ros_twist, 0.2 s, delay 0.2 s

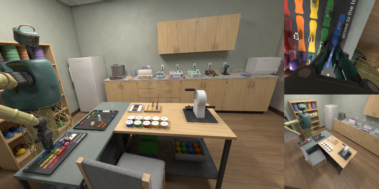R 415 -415 32, 1 -1 -100, -99 10 -1, 13. Base. Camera 1313 -1060 712, -16 93 -33, 99 15 -6

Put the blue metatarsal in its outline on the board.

twist: {linear: {x: 0.003, y: -0.001, z: -0.002}, angular: {x: 0.00, y: 0.00, z: 0.00}}
gripper: {position: 0.024}
cmd_vel: {linear: {x: 0.000, y: 0.000}, angular: {z: 0.00}}
